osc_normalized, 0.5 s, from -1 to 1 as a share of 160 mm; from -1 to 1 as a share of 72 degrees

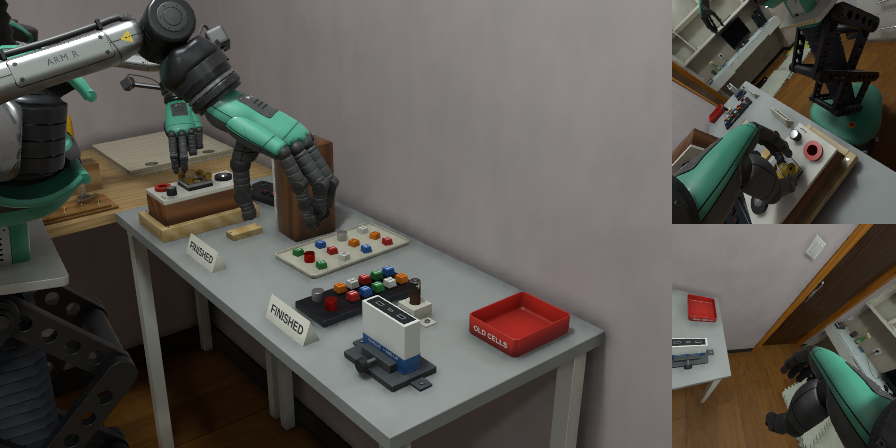R 261 -478 343, 1 -1 -100, 77 -63 1, 60, tips 15 9 124, 21 84 125, 4 84 125, -12 85 122, -27 87 109. L 394 386 132, -1 0 -100, 21 98 0, 24, tips 15 -27 124, 24 -66 125, 6 -67 125, -10 -40 65, -22 -39 59. Base. Camera -43 -1186 645, 43 82 -39, 88 -47 -3

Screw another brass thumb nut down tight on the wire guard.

[0.000, 0.000, 0.000, 0.000, 0.000, 0.000, -0.26, 0.000, 0.000, 0.000, 0.000, 0.000, 0.000, 0.000, 0.000, 0.000, 0.000, 0.000, 0.000, 0.000, 0.000, 0.000, -0.008, -0.004, -0.003, 0.003, 0.007, 0.791, 0.49, 0.000, 0.000, 0.000, 0.000, 0.000, 0.000, 0.000, 0.000, 0.000, 0.000, 0.000, 0.000, 0.000, 0.000, 0.000, 0.000, 0.000, 0.000]
